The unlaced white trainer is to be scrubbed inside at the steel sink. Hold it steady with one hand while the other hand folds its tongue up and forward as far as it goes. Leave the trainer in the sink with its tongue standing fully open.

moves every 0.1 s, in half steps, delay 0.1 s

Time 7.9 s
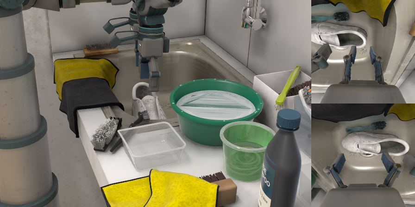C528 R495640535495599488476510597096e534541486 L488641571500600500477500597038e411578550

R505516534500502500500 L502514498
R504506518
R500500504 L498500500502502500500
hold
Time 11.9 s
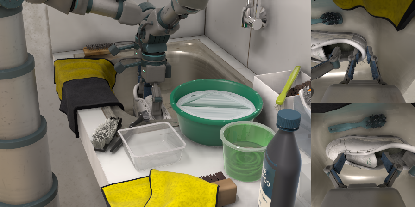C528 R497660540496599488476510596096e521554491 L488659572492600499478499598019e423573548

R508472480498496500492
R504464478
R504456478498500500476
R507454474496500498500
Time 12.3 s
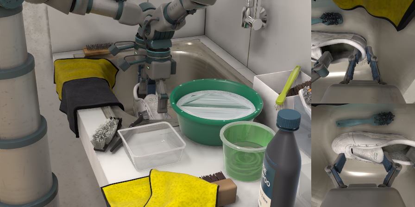C528 R499655536496599488471510595089e527549487 L488659572491600499478499598019e423573548

R507458472494500498478
R507464468492500498500
R509468464490500498480
R509478460490500498500
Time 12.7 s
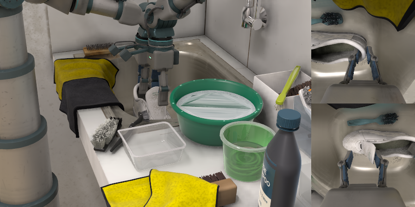C528 R501646530498599485471513595056e534543484 L488659572491600499478499598019e423573548

R511490456492500498500
R513500452492500498500
R513508452490500498500e508498488
R509512460490500498500
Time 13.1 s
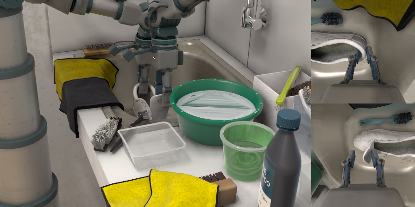C528 R504644521499598480471519594045e538541479 L488659572491600499478499598019e423573548

R507514468494500498500
R505514476494500498500
R502514484
R500510490498498498500
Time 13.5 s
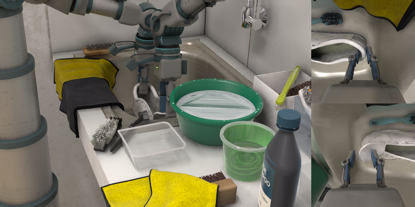C528 R506648513500597474471525592045e539542477 L488659572491600499478499598019e423573548

R500510488 L498498500
hold
hold
R500498492498502500500 L498498500498500500519
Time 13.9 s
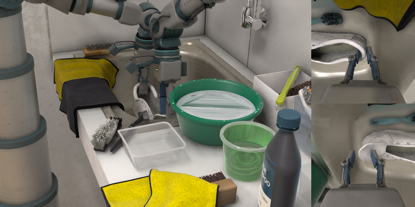C528 R506648513501597475470524592046e538542477 L488659572491600499478499598019e423573548

R498486496 L498494500498500498500
R494472504502500498500 L498478500500498492500
R488458512506500498515 L498460498502498486500
R484454512506500498500 L496444498502496482500
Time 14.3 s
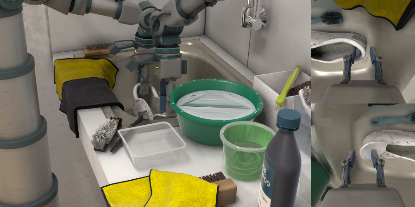C528 R506645513502597476471523593045e540540477 L488657572494600499477499597038e420575548

R482454510506500498534 L496436498504496478500
R480456508506500498500 L496434498504496478500
R480458508508500498521 L496434496504496478532
R480462506506500498500 L496436494504496478500
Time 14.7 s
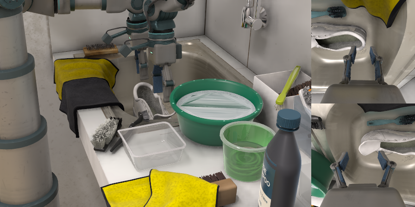C528 R503636516503598481471519594080e542536476 L488644572509600503475500597038e407581549

R480466504506500498500 L494440494504496480540
R482474502 L494450492504496482540
R486480502502500500500 L494460492502496486526
R492488500 L498476496502498492500
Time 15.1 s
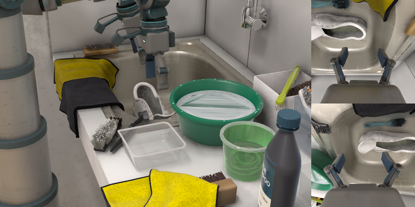C528 R499629517504599486472515595096e543533476 L487632571523597507472500596090e397584548

L498490500
hold
R498498500
L498498498
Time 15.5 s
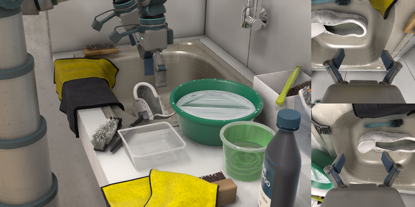C528 R498628517504599486471514595096e543532476 L487629570527596508471500596096e395585548

hold
hold
hold
hold
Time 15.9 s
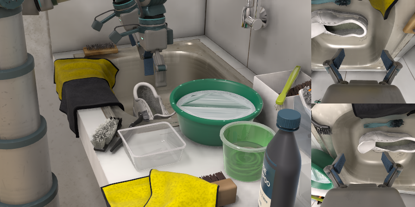C528 R498628517504599486471514595096e543532476 L487629570527596508471500596096e395585548

hold
hold
hold
hold
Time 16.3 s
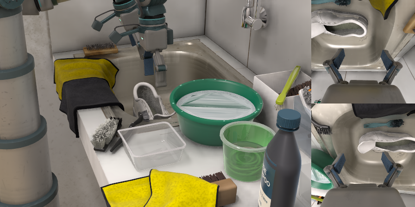C528 R498628517504599486471514595096e543532476 L487629570527596508471500596096e395585548

done
